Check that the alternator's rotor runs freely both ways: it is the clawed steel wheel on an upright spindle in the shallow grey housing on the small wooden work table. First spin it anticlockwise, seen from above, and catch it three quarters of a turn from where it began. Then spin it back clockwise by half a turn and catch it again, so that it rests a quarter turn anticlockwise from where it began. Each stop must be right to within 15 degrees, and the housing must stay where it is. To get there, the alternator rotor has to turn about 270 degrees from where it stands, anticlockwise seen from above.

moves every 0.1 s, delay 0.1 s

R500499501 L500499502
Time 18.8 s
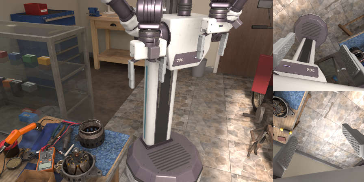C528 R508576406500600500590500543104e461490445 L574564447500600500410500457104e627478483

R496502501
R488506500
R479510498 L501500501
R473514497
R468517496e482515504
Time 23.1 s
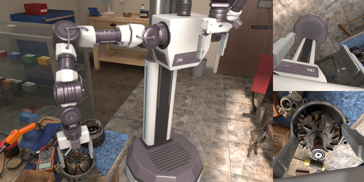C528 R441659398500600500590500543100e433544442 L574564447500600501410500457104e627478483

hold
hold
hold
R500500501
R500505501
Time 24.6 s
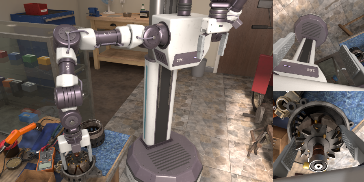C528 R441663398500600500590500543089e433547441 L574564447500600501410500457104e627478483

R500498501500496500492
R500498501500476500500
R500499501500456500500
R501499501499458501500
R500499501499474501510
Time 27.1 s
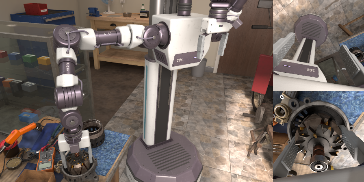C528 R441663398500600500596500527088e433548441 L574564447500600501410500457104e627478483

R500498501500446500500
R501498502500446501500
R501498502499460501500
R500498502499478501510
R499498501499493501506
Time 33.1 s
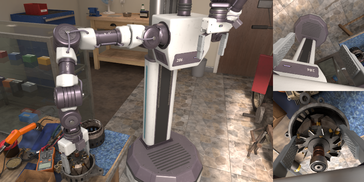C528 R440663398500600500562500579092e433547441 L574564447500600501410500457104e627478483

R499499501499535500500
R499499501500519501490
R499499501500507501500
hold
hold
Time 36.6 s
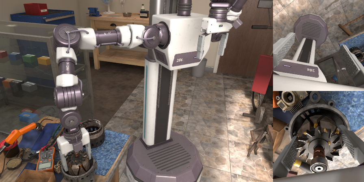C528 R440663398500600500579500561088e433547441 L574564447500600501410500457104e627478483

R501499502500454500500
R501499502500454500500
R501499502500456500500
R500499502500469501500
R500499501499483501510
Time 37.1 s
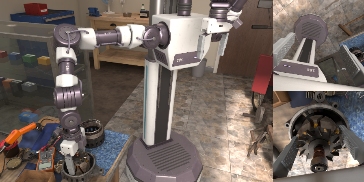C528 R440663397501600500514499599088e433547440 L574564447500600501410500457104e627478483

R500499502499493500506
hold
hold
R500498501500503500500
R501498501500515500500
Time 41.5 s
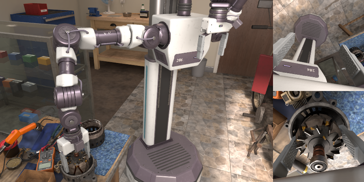C528 R440663398500600500567500574092e433547441 L574564447500600501410500457104e627478483

R500500501500497500500
R501500501500483500500
R501500501500466500500
R502500500500455500500
R502499501500455500500
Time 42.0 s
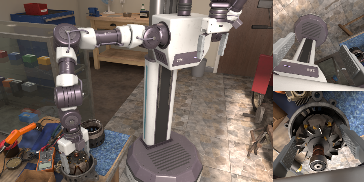C528 R440663398500600500551500586093e433547441 L574564447500600501410500457104e627478483

R502499501500468500500
R501499501500482500490
hold
R501499501500498500500
hold
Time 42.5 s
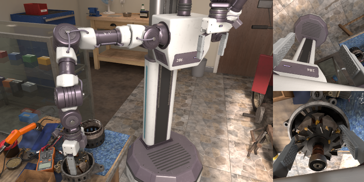C528 R440663397500600500508500600089e434547440 L574564447500600501410500457104e627478483

hold
R501499501500500500492
R501499501500503500500
R501499501500520500500
R500499501500539500500
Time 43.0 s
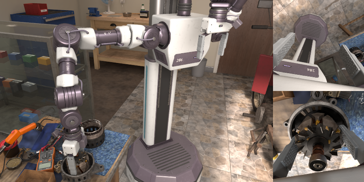C528 R440663397500600500507500600089e434547440 L574564447500600501410500457104e627478483

R500499501500552500500
R499499501499551500500
R500499501499538500500
R500499501499521500510
R500499501499508500505
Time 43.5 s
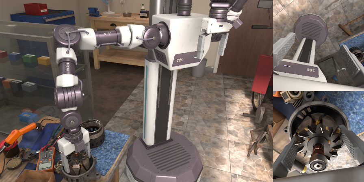C528 R441663397500600500569500573089e433547441 L574564447500600501410500457104e627478483

hold
hold
R500498501500497500500
R500498501500482500500
R500498501500466500500
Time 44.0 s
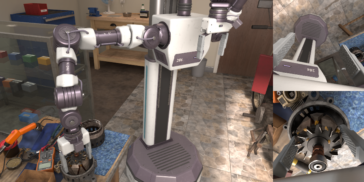C528 R441663397500600500573500568093e433547441 L574564447500600501410500457104e627478483

R501498501500455500500
R501498501500455501500
R500499501499467501500
R500499501499482500490
R500499501500494500500
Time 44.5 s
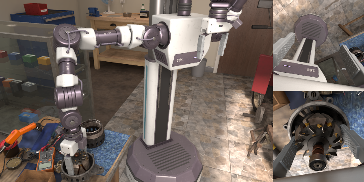C528 R441663398500600500522500598093e434547441 L574564447500600501410500457104e627478483

R501499501500498500500
R501499501
hold
R501499501500500500493
R501499501500504500500
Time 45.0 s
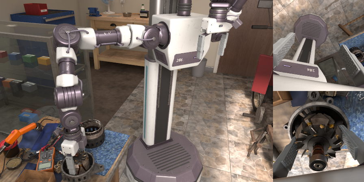C528 R440663397500600500516500599088e434547440 L574564447500600501410500457104e627478483

R501499501499520500500
R501499501499539500500
R501499500499551500504
R501499499499552500500
R500499499498538500500
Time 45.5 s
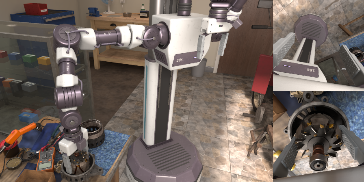C528 R441663398500600501553499585088e433547441 L574564447500600501410500457104e627478483

R499499500499521500510
R499499501499508500506
hold
hold
R500499500499496500500
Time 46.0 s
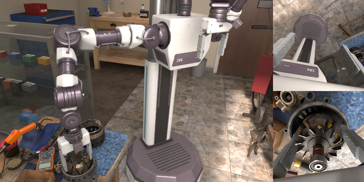C528 R441663398500600500580499560093e433547441 L574564447500600501410500457104e627478483

R500499500499482500500
R500499500499466501500
R500499501500456501500
R500498501500455501500
R500498501500468500500
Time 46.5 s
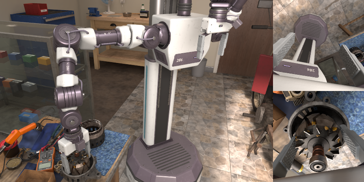C528 R441663398500600500553500584093e433547441 L574564447500600501410500457104e627478483

R500498501500482500500
hold
R500498501500498500500
hold
hold
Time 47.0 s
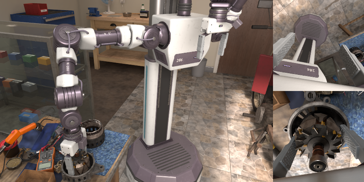C528 R441663397500600500525500597093e434547440 L574564447500600501410500457104e627478483

hold
R500498501499500500490
hold
hold
hold
hold
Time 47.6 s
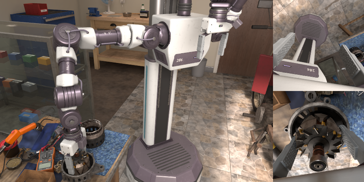C528 R440663397500600500525500597089e433546441 L574564447500600501410500457104e627478483

R501499501500501500492
R501499501500511500500
R501499501500529500500
R500499501500545500500
R500499501500553500500
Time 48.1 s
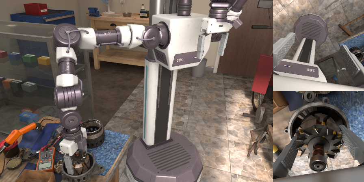C528 R441663397500600500538500592089e433547441 L574564447500600501410500457104e627478483

R500499501500545500500
R500499502500529500500
R500499502500513500510
R500499502500504500505
hold
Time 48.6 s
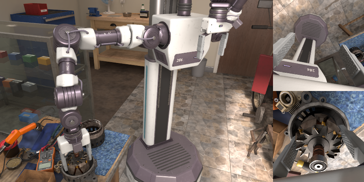C528 R440663397500600500584500555089e433547441 L574564447500600501410500457104e627478483

hold
R501499501500490500500
R501499501500471500500
R501499501500455500500
R501499501500448500500
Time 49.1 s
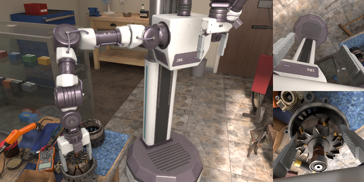C528 R440663398500600500580500560092e433547441 L574564447500600501410500457104e627478483

R500499502500457500500
R500499502500473500500
R500499502500488500490
hold
hold
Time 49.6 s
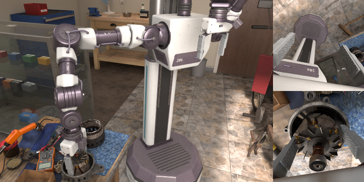C528 R441663397500600500527500596093e434547440 L574564447500600501410500457104e627478483

hold
hold
R501499502500500500492
R501499502500513500500
R501499502500537500500
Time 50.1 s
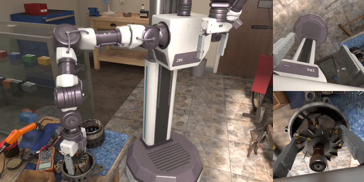C528 R440663397500600500526500597089e434547440 L574564447500600501410500457104e627478483

R501499502499546500500
R501499501499535500500
R500499500499517500500
hold
hold
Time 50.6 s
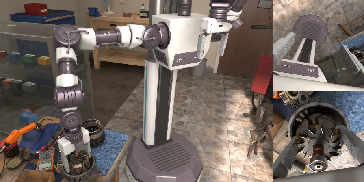C528 R441663398500600500568500574089e433547441 L574564447500600500410500457104e627478483

hold
hold
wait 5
R500499500499501500510
hold
R500496500
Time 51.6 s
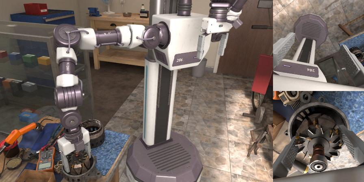C528 R441663398500600500569500573091e433547441 L574564447500600501410500457104e627478483

R500491501
R500481500500500501497
R500468500
R500452500499500501507
R500446501
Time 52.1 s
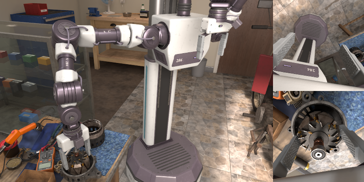C528 R441656397500600500569500572090e433543441 L574564447500600501410500457104e627478483

R500442501500500499514
R500442501
R500446501
R501456502500499500500
R501470502
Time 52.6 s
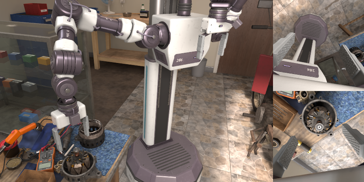C528 R440631397500600500569500572104e435524447 L574564447500600501410500457104e627478482

R501484501
hold
R500499501
hold
hold
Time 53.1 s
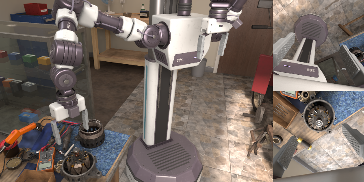C528 R440625397500600500569500573104e436519449 L574564447500600501410500457104e627478483

hold
hold
hold
hold
hold
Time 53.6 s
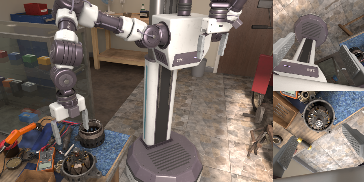C528 R441625397500600500569500573104e436519449 L574564447500600501410500457104e627478483

hold
hold
hold
hold
hold
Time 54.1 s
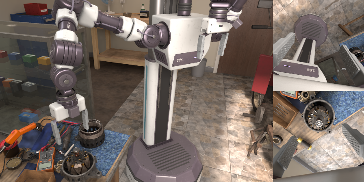C528 R441625397500600500569500573104e436519449 L574564447500600501410500457104e627478483

done
